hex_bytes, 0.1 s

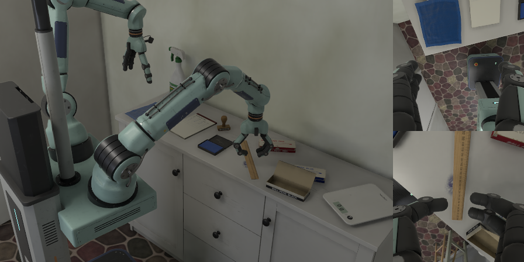R 248 1086 1637, 0 100 0, 100 0 8, 37, tips 0 -30 159, 15 29 160, -15 29 160. L -259 849 1951, 0 100 0, 62 0 -79, 152, tips 0 92 177, 15 -91 178, -15 -91 178. Camera 1149, 1 51 86, 100 -1 0

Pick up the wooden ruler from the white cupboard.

807801827800800800C17800800800800800800800800800800800800800800800000800800800800800800800800800
